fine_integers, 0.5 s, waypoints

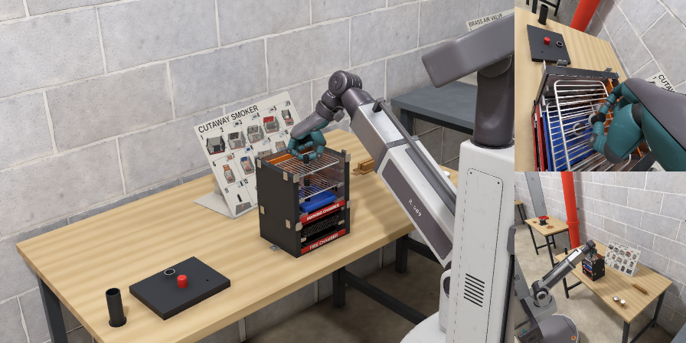R 623 0 234, -3 -2 -100, 71 70 -4, 0, tips 17 34 105, 20 60 105, 7 33 70, -8 29 64, -17 31 56. Base. Camera -634 1067 959, 74 -53 -41, -60 -80 -6
62272,35,23359,-12005,-28758,455,0,1712,3431,10461,1951,5951,10495,694,3267,7007,-762,2913,6361,-1716,3142,5629,0,0,0

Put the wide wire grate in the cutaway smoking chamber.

62345,12,22071,-12102,-28973,235,8,1705,4023,10050,2066,5040,10009,697,3275,7007,-795,2843,6338,-1671,3145,5701,-4,-13,0
